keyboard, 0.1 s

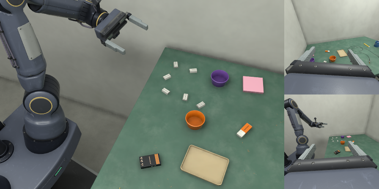R -196 606 113, 34 7 94, 94 1 -34, 110. L -80 625 706, 79 11 -61, -62 13 -78, 110. Camera 920, -7 80 60, 100 8 0

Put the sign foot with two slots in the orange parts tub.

L> d16 f15 s5 i1 e2 j2 x23
